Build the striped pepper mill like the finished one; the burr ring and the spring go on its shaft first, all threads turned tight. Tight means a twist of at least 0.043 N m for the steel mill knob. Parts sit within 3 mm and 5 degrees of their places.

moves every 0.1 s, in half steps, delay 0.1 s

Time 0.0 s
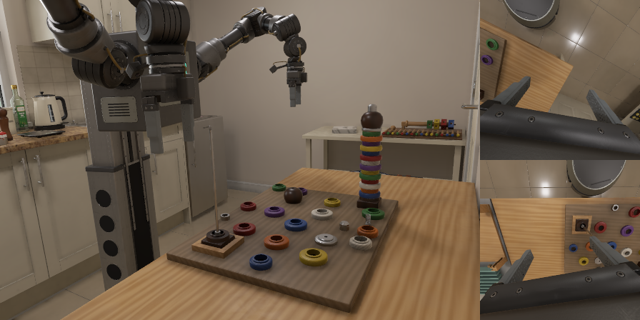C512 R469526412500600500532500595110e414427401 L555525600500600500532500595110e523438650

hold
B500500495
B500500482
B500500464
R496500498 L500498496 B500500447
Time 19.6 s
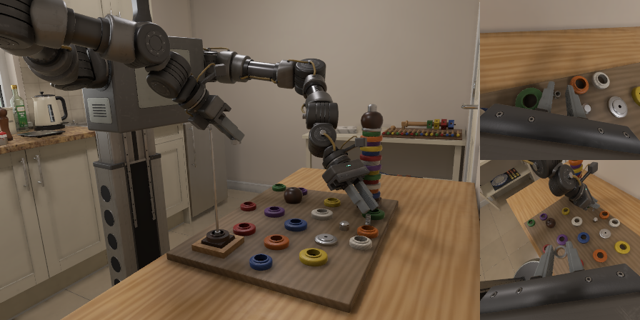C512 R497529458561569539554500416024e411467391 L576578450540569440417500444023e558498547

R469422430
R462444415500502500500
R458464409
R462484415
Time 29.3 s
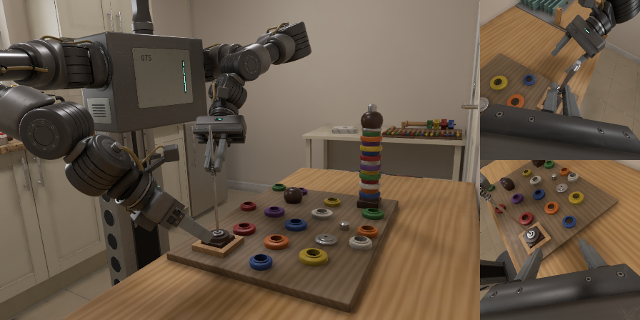C512 R479565403561569538552500415070e381486389 L484545430483569430403500523011e540473518

L501576502
L500574500
L500576500
L501576502
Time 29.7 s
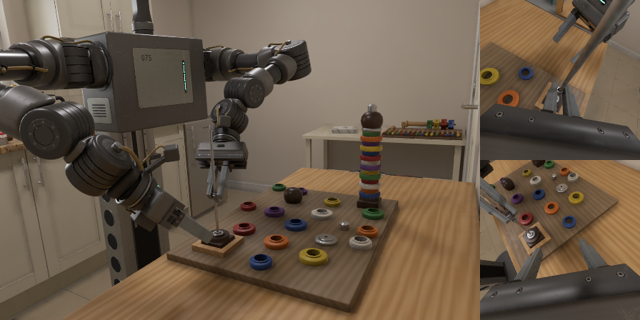C512 R479565403561569538552500415070e381486389 L484560430483569430403500523011e540485518

L501570502
L501558502e492538498
L500540500e494524499
L500524500
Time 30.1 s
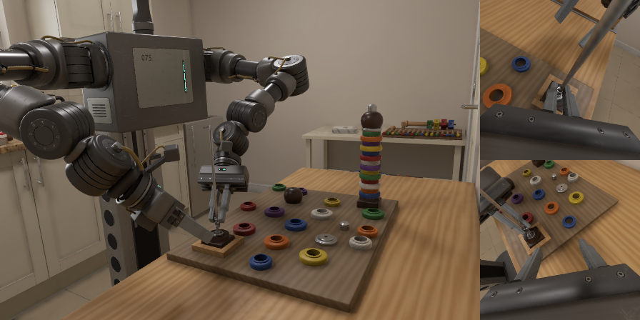C512 R479565403561569538552500415070e381486389 L484573430483569430403500523011e539496518

hold
L500502500500500500517
hold
hold
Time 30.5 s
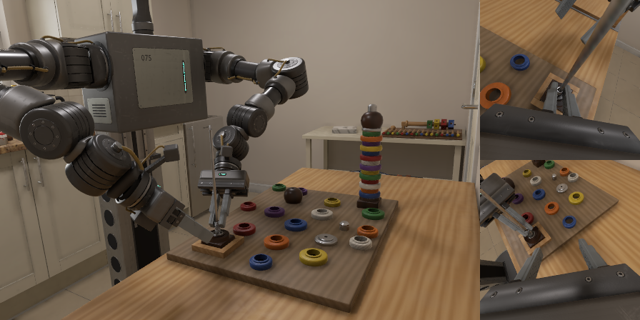C512 R479565403561569538552500415070e381486389 L484575430483569430403500523011e538498518

hold
hold
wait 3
L508492528
L520486556500500500532
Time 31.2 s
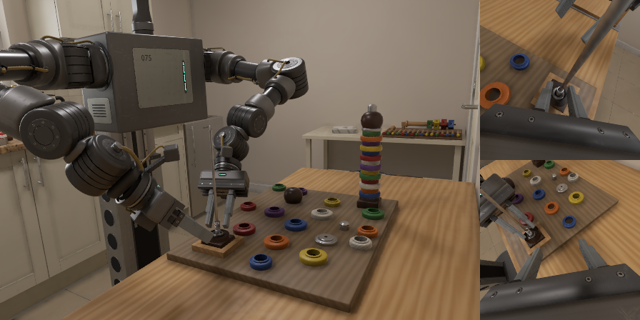C512 R479565403561569538552500415070e381486389 L484575430483569430403500523028e538498518

L550482573500492500500
L576486566500484500500
L598494541500480500500
R504502502500498500500 L608504515500478500500e535492549
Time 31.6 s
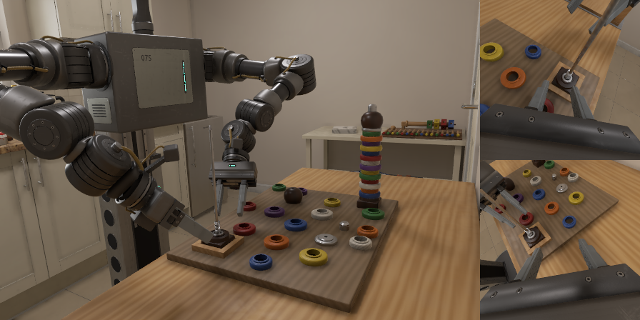C512 R479565403561569538552500415070e381486389 L492572442487569429402500518049e547496527

R523508521500492500500 L615510495500478500500
R546514544500484500500 L616512487500476500500
R570520567498478501500e589506499 L618514486500478500500
R581522577498474501500e607508502 L618514486500478500500
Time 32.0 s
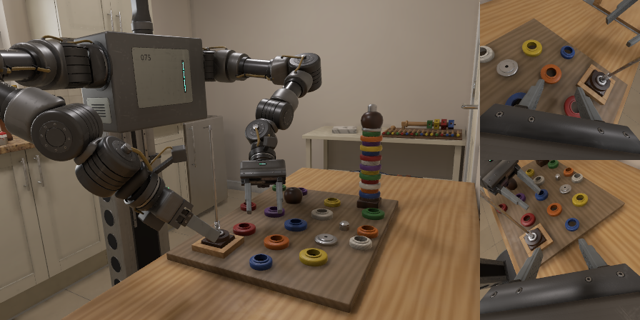C512 R483566407559569541557500417070e386486388 L514574443498569428400500503060e553495536

R584524582500474500500e613514508 L618514486500476500500
R585524584500474500500e614516517 L615512485500476500500
R584524582500474500500 L615512485500476500500
R584524582499472498500 L616510487500478500500
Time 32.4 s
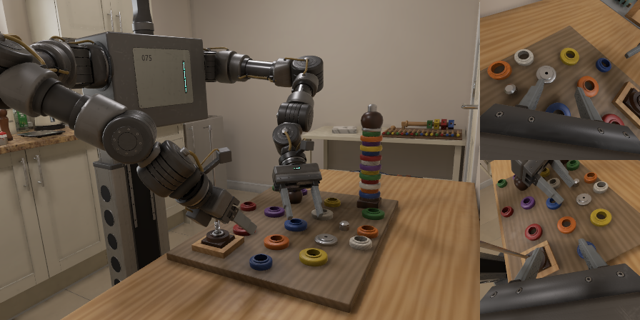C512 R499571422551570550570500429070e408489389 L537577440509570429401500487060e555496540

R584524582500472500500 L615512488500476500500
R584522582500472500500 L612512487499478498500
R584524582500474500500 L591510488499482498500
R579524578499476498500 L569506493
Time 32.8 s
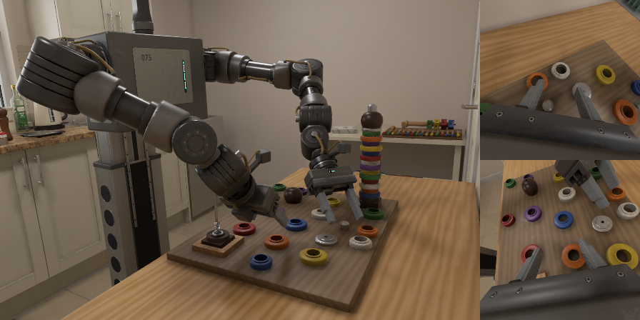C512 R516576438540570559583500444070e431493397 L560579437520570431404499472060e555499540

R570520567499480498500 L539502495500494500500
R552514550500488500500 L521502499
R531508530500494500500 L506500499
R514504515
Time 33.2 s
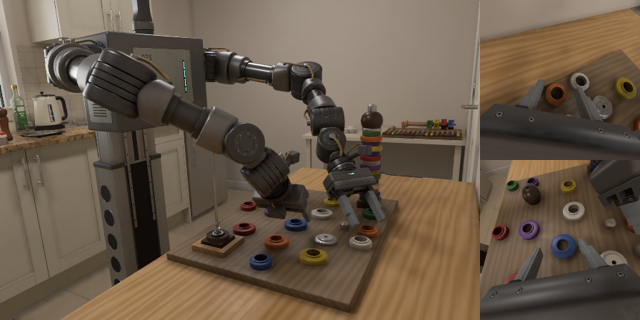C512 R530580452532570564590500456070e450497409 L570580436523569432405499467060e554501538

hold
hold
hold
hold
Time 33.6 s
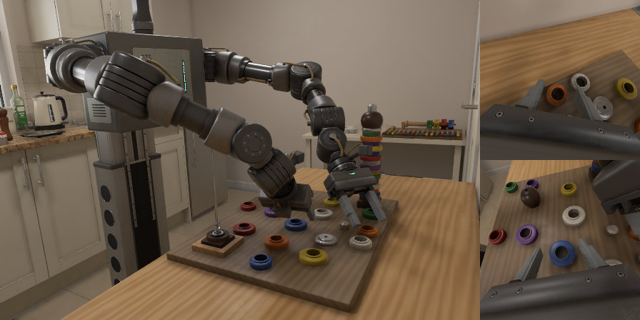C512 R531580454531569565590500456070e452498411 L570580436523569432406500467060e553501538

hold
R500510500
R500522500500498500500
R499526503
R499520503
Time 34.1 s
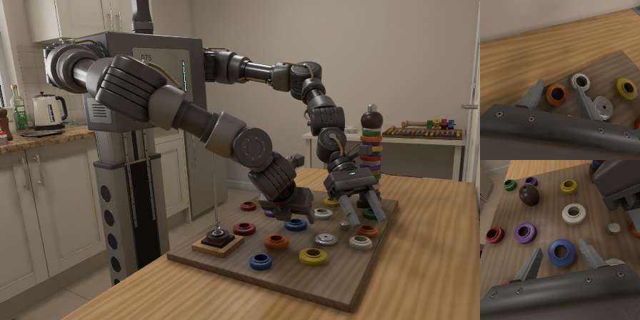C512 R531583454531569565590500457070e452499412 L570580436523569432406500467060e553501538

R500512500
R500506500500500500460
R500502500500500500460
R498500501500502500460
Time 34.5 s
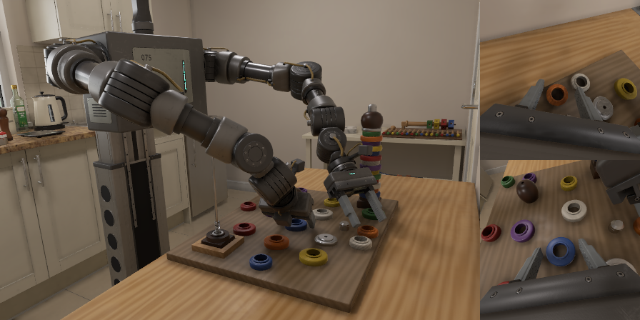C512 R531585454531569565590500457070e453501413 L570580436523569432406500467060e553501538

R500500500500502500460
R500500500500502500460
R500500500500500500490
R500494500500500500490
R500468500500502500490
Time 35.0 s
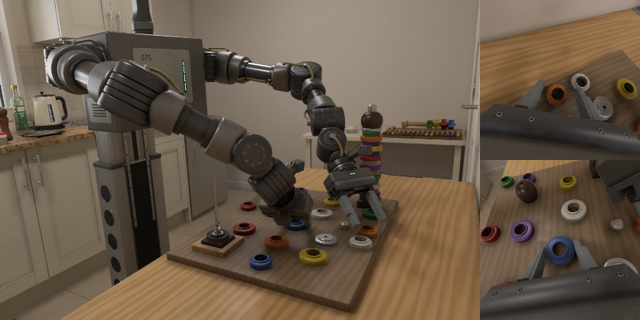C512 R531585454531569565590500456053e453501412 L570580436523569432406500467060e553501538

R500434500500506500500
R493404497500512500500
R485390495500516500500
R478384490500520500500
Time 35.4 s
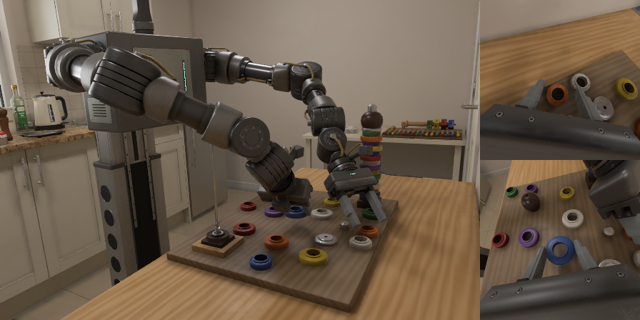C512 R531575454534570563588500453053e449494408 L570580436523569432406500467060e553501538

R470386486500520500500
R460392480500522500500e426432456
R451396478500522500500e423432463
R446398477500520500500e419436468
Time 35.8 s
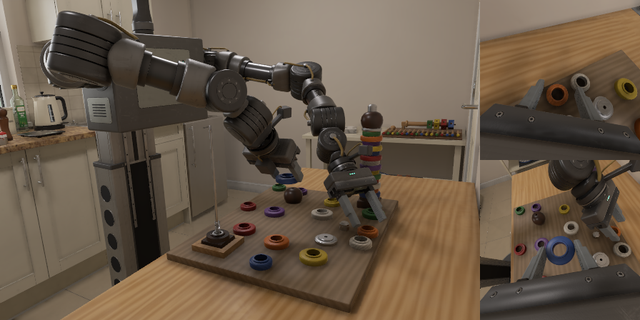C512 R526552451543570557580500441053e436481399 L570580436523569432406500467060e553501538

R445398475501520502500e417440472
R444400474501520502500e415444477
R441402473500522500500e415444484
R433410471500522500500
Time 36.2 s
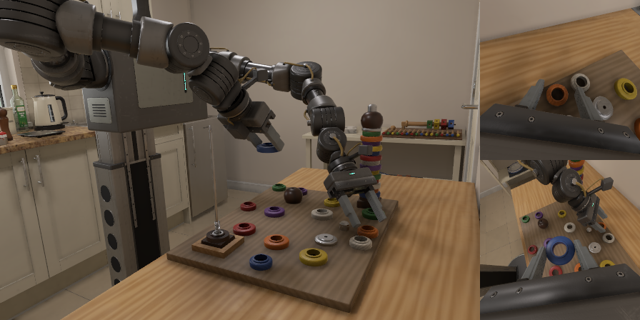C512 R515532446551570551571500429053e420469393 L570580436523569432406500467060e553501538

R425420466502520499500
R412440460501520502500
R404462456501520502500
R412484460500516500500
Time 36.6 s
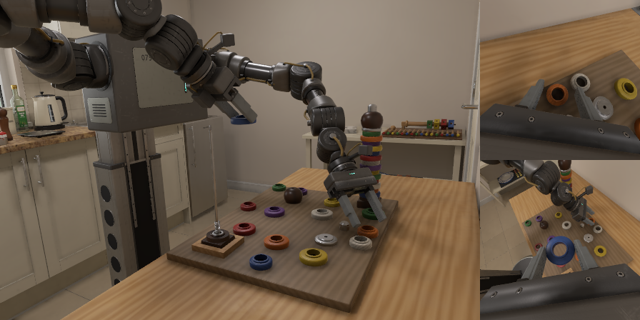C512 R500517439558569543559500420053e400461391 L570580436523569432406500467060e553501538

R429498469500510500500
R459502483
R486502492
hold
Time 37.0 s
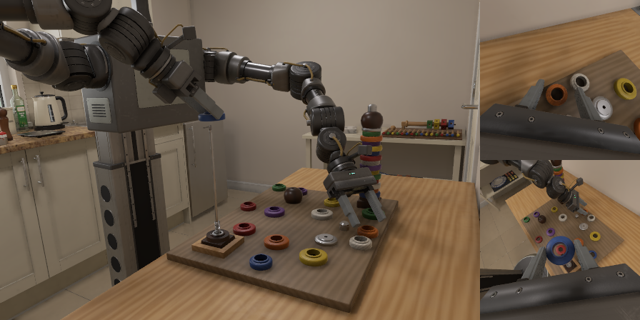C512 R485514433562569538553500415053e382463391 L570580436523569432406500467060e553501538

R503502501
hold
R497518499e500502500 L498506501
R496552498e500520496 L501518502
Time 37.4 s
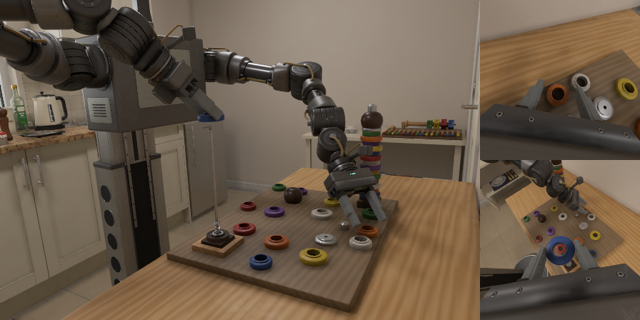C512 R486515433561570538553500415053e382463391 L570580436523569432406500467060e553501538

R498586497e505538492 L502526503502498499500
R498606497e508552490 L504524502
R499614498e510556489 L501516502
R499614498e514558492
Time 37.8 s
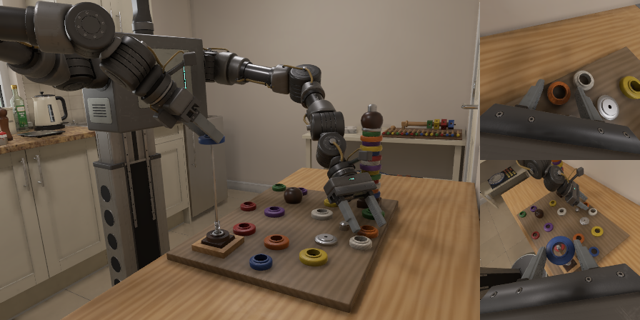C512 R485529433561570538553500415053e383469389 L570584436524570432406500466060e553503538

R500614500e517560494 L501502502500500500460
R500614500e518562496 L501500502500502500460
R500616500e520562497 L500500500500502500460e500496500
R498616501e522564501 L500500500500502500460e500494500
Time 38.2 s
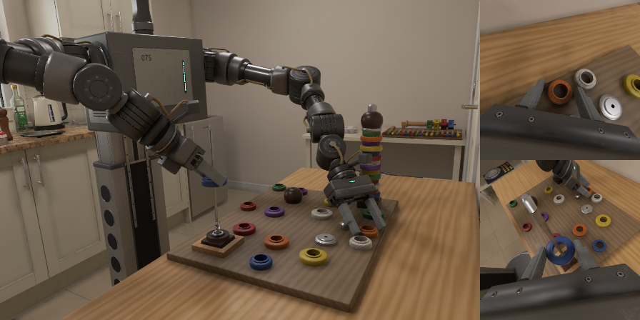C512 R485551432561570538553500415053e387481388 L571585436524570432406500467055e552504538

R498602501e520558502 L500500500500500500490e499496498
R498586501e517552504 L500500500500500500490
R500558500e511532503 L498484501500500500490
R500528500 L494458501500502500500
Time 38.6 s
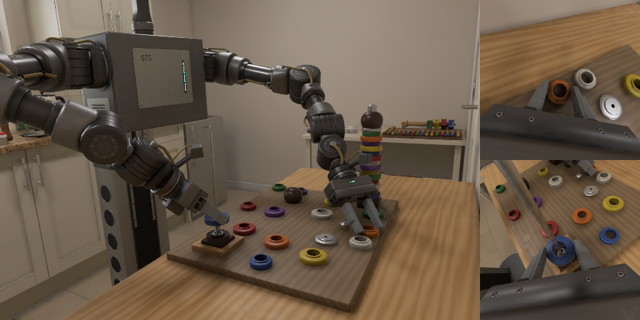C512 R485572432561570538553500415053e391493388 L571585436524570432405500467044e552504537

L481430500500506500500
L458412497498512501500
L443416495500514500500
L444434497500514500500
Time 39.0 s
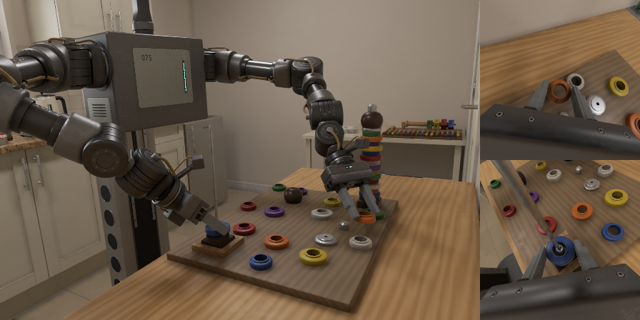C512 R485576432561570538553500415053e392495389 L567574436521569431404500471044e555495540

L457456496
L480480498
L494496499
L500502500500502500500
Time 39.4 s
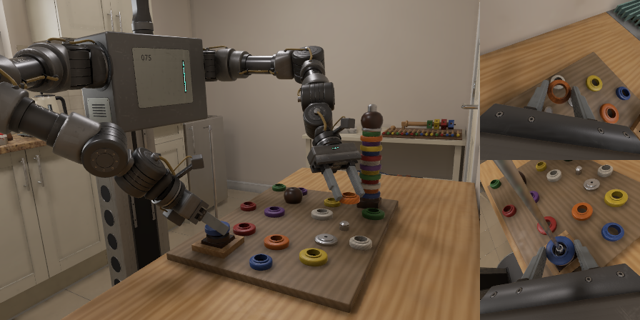C512 R485576432561570538553500415053e392495389 L559564436517569430403500477044e556488541

hold
hold
R500502500
R500506500
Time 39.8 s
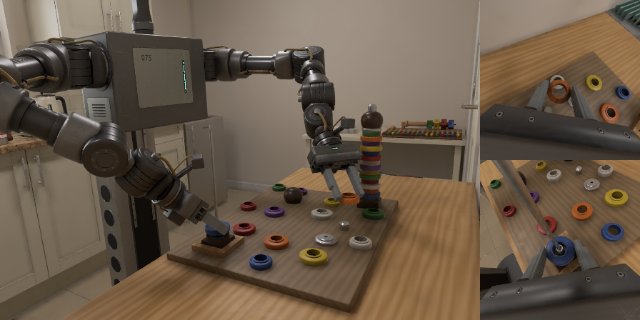C512 R485576432561570538553500415053e392495389 L558564435516569430403500478044e556489541

hold
R500504500
R500506500
R500512500
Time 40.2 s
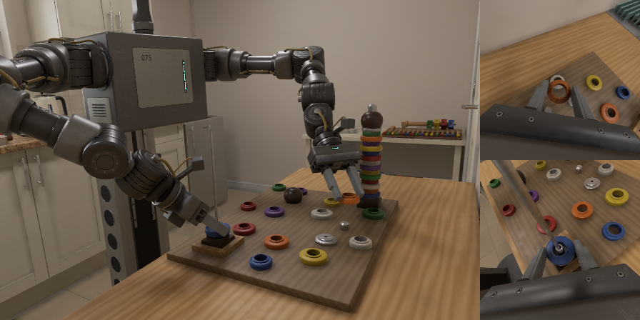C512 R485577432561570538553500415053e392495389 L559564436516569430403500478044e556489541

R500510500
R500506500500502500517
L500500500
hold
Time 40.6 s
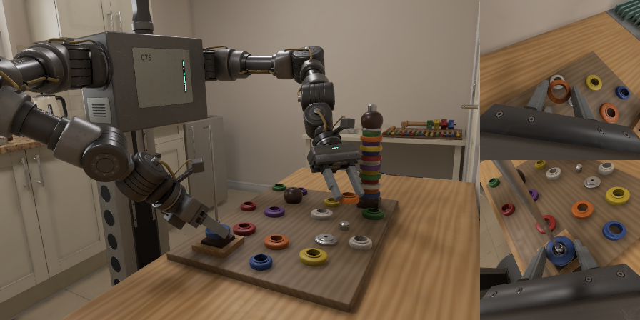C512 R485578432561569538553500415055e392496389 L558564436516569430403500478044e556489541

hold
hold
hold
R481490488 L478482499500504500500
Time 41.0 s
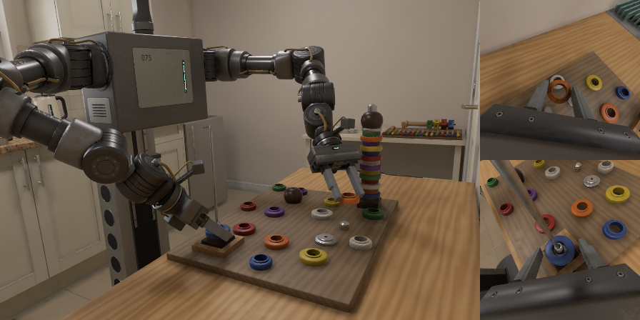C512 R485579432561569538552500415070e392496389 L558564436516569430403500478044e556489541

R460482473500500500490 L453462496501508502500
R443468457 L429440495500512500500e496450490
R436460450 L416430493500516500500
R438456442e424462507 L411428494500518500500
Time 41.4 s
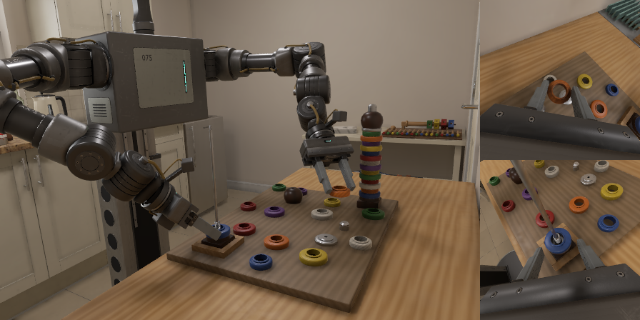C512 R479575428561570537552500415060e384494389 L551558435513569429402500482044e556484540

R444456440e431466510 L414428494501518502500
R456462447 L414430494500518500500
R465470458 L414430494500518500500
R481482477 L411428494500516500500
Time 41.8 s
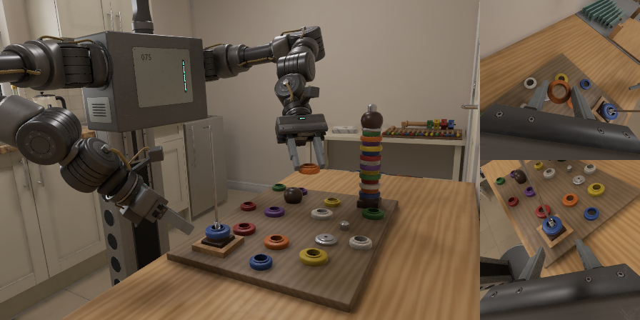C512 R468567417562569537552500415060e370487391 L534544434504569428400500494044e554473538

R492492491 L414428494500516500500
L414428494500516500500
L414428494501518502500
L411432494501518502500
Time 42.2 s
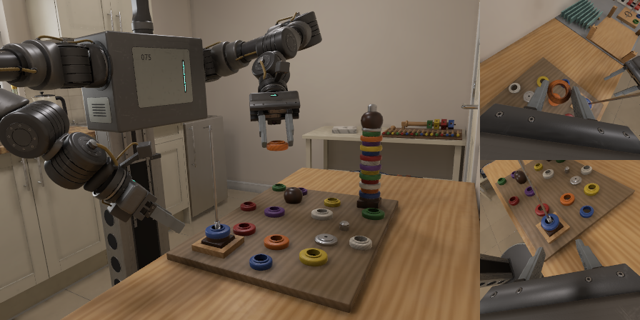C512 R465565414561569538552500415060e366486391 L517530433497569428400500505044e550463534

L407436494500518500500
L400446494500516500500
L400460494500516500500
L410480495500512500500e457474465
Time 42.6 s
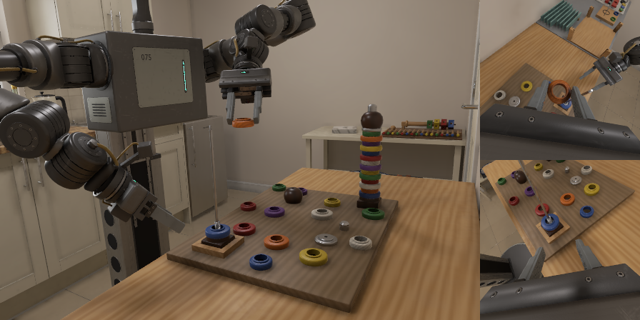C512 R465565414561569538552500415060e366486391 L499517432488569429401500517044e543454529

L429494495500508500500
L458502497500504500500
hold
hold
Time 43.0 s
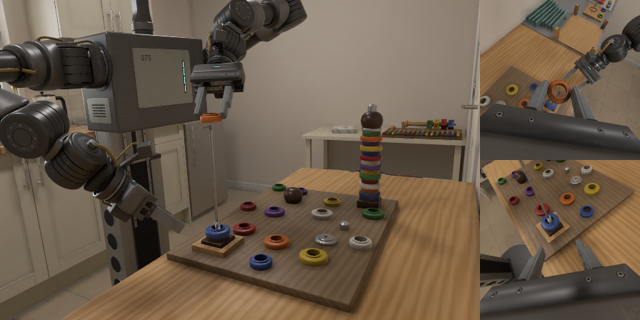C512 R465565414561569538552500415060e366487391 L484515430484570430403500523044e536450523

hold
hold
R500500500 L498532501
L498568501
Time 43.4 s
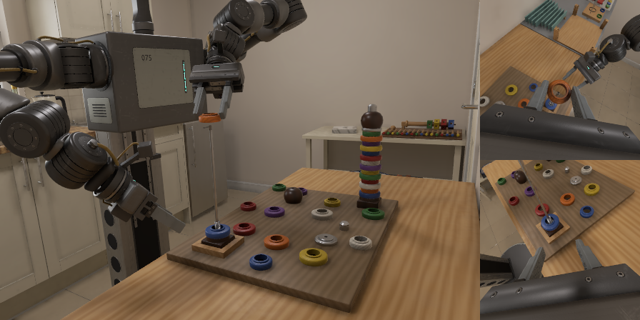C512 R465565414561569537552500415060e366487391 L484515431484569430403500523044e536450523

L500598500
L503604498
L502610499
L499610503e505580485
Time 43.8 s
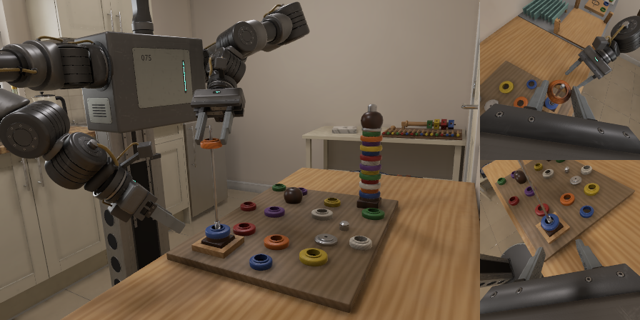C512 R465565414561569537552500415060e366487391 L484531430483570430403500523044e538462520

L499612503
L499610503
L501610502
L501608502
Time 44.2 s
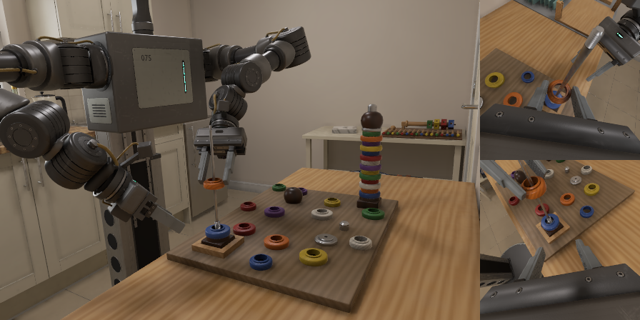C512 R465565414561569537552500415060e366487391 L484553430484570430403500523044e539479517

L501592502
L498572501
L500544500
L500528500
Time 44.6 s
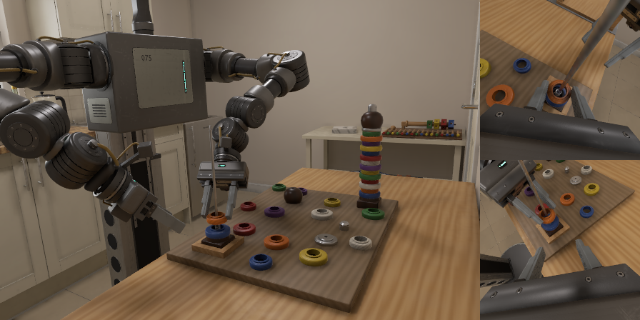C512 R465565414561569537552500415060e366487391 L484571431484570430403500523044e538494517

hold
L501506502500500500516
hold
hold
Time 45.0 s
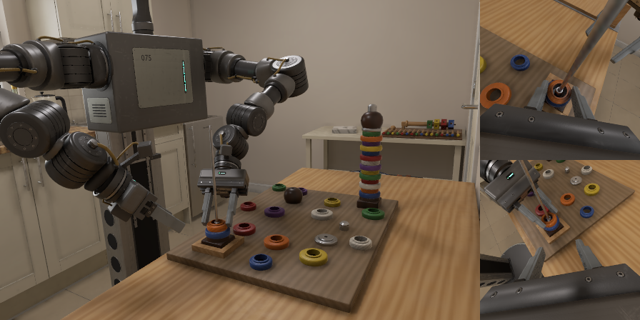C512 R465565414561569537552500415060e366487391 L484574430484569430403500523044e538497517

hold
hold
hold
hold
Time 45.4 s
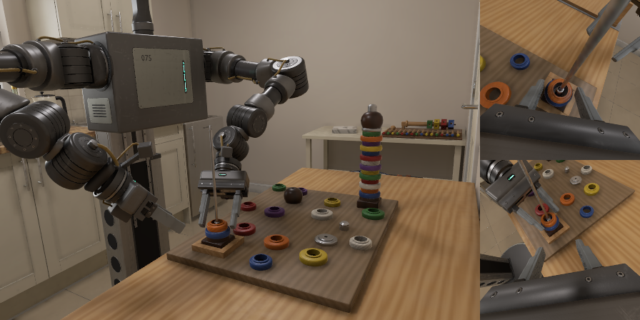C512 R465565414561569538552500415060e366487391 L484575431484569430403500523060e538497517

L509490525e518482515
L523484549500500500510
L551484567
L573492568
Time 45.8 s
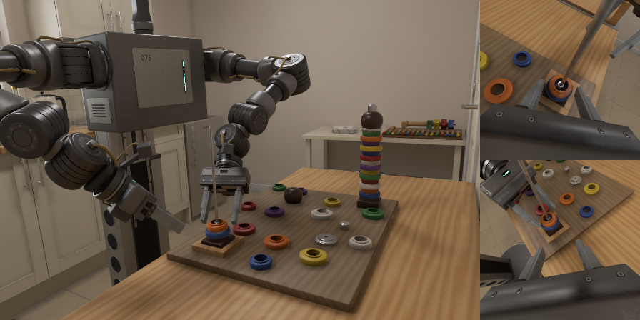C512 R465565413561569538552500415060e366487391 L486574435484569430403500523060e541495520

L591500559
L596508549500498500500
L598514541e544496571
L600514540e539496570
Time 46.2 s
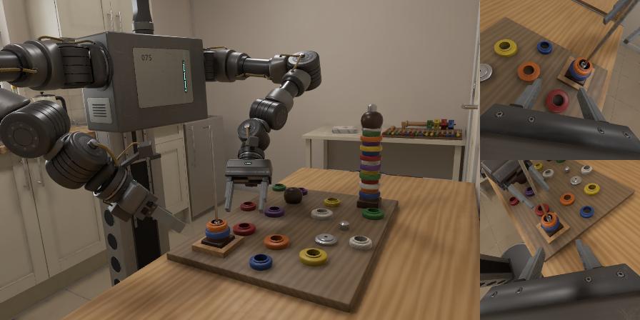C512 R465565414561569537552500415060e366487391 L502573447484569430403500522070e553493535

L601512539500498500500e535492568
L601514541
L600514540500498500500
L601514539500498500500
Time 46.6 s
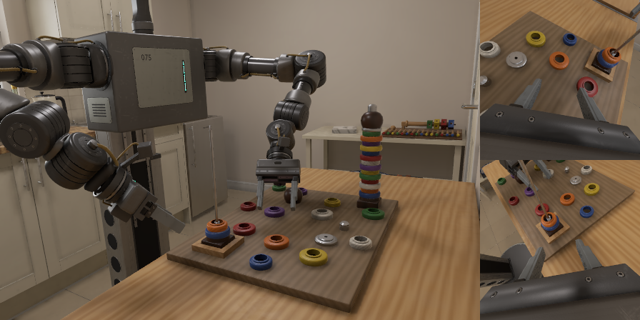C512 R465565414561569537552500415060e366487391 L521576454485569430402500521070e560492548

L601516539500496500500
L597514539
L581512532
L560508524e508512540
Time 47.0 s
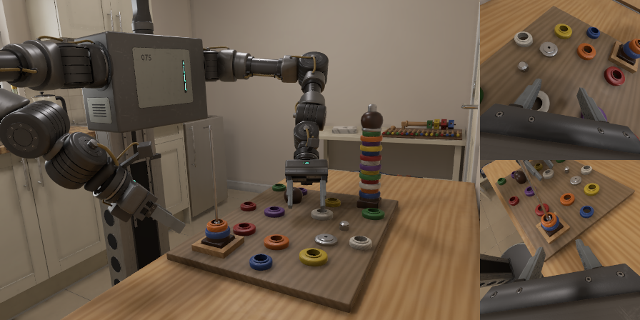C512 R465565414561569537552500415060e366487391 L541579462486569429402500519070e564493560

L536506513e504514526
L518502506e501510513
L506500501
hold
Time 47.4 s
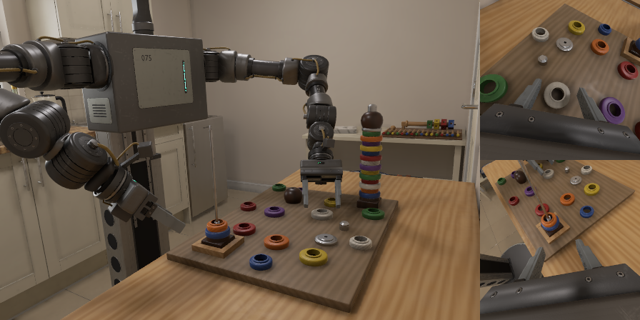C512 R465565414561569537552500415060e366487391 L550580465486569429402500519070e565495566

L500500500
hold
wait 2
L500512500
L499524503500498500500
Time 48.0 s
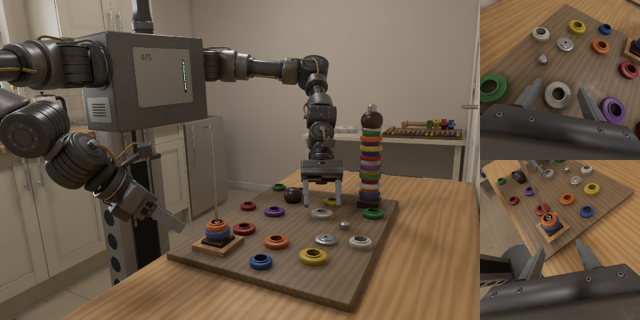C512 R465565414561569537552500415060e366486391 L550580465486569429402500519070e565495566

L499528503
L501518502500498500500
L501510502
L501504502500500500460
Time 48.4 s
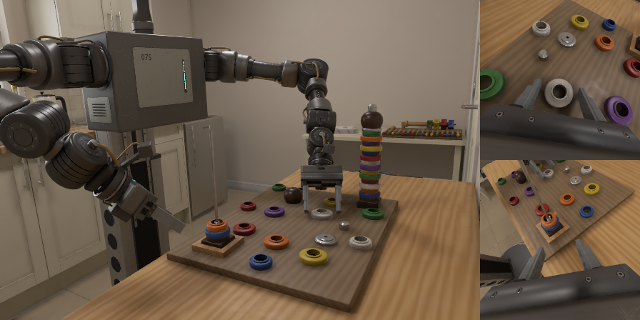C512 R465565414561569537552500415060e366486391 L550584466487569429402500518070e564498565

L500502500500500500460
L500500500500502500460
L500500500500502500460
L500500500500502500490
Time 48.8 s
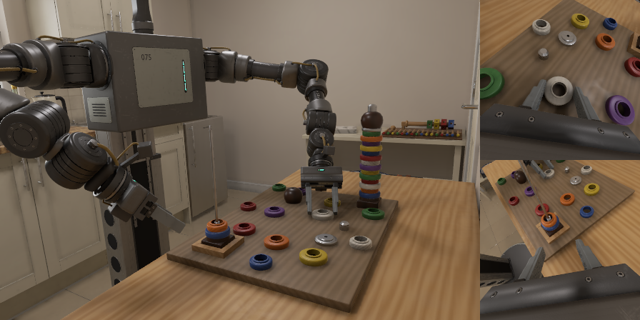C512 R465565414561569537552500415060e366486391 L550585466487569429402500518053e564499565

L500500500500500500490
L500494500500500500490
L496468498
L490438495
L473414486
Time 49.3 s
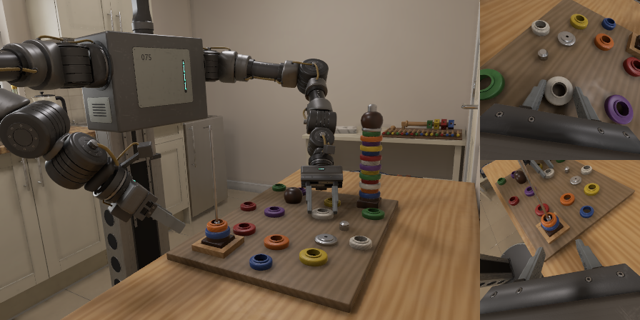C512 R465565414561569537552500415060e366486391 L550583466486570429402500519053e564497566

L453406477
L440406467500502500500e497432469
L432412462e492436460
L426416461
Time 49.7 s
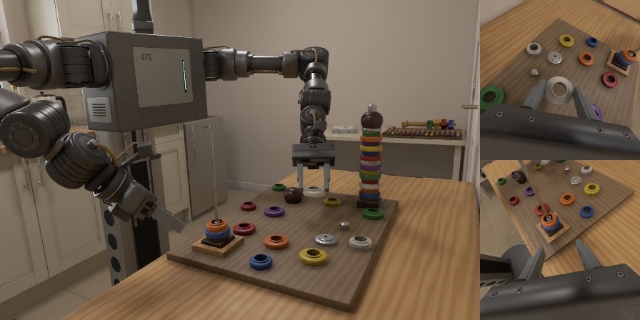C512 R465565414561569537552500415060e366486391 L542566462486569429402500519053e565486564

L425418462501502502500
L425416462
L426416461500502500500
L425418459e469432446
